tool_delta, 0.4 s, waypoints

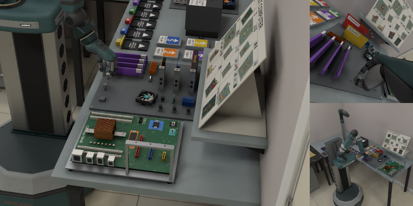R -150 996 1491, 0 100 0, 88 0 -48, 2, tips 16 35 124, 16 61 125, 7 44 69. Base. Camera 1040, 1 60 80, 100 -2 0

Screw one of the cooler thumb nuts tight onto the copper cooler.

R426524476500500518498t501509497i501492497m500500496 B500500500
